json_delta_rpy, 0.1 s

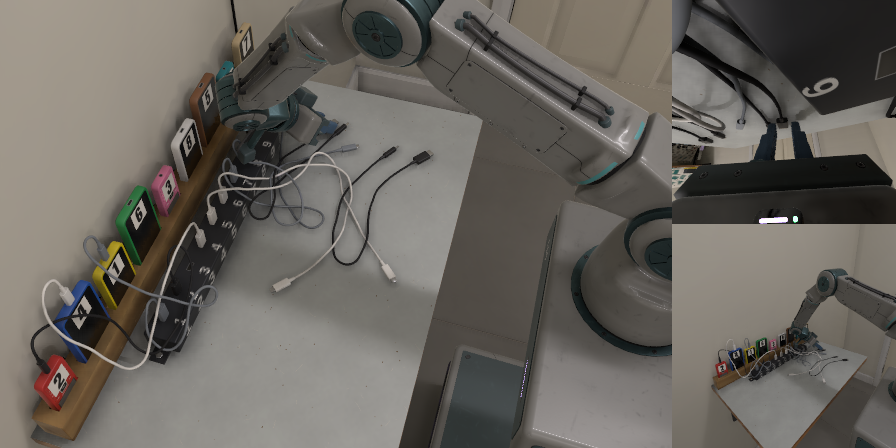R 566 -264 21, -33 -62 -71, 88 -47 0, 21. Base. Camera 281 528 891, 18 -55 -81, -95 -31 -1

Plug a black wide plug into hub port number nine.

{"arm": {"position": {"x": 0.3, "y": -0.6, "z": -0.5}, "grip": 0.16}}
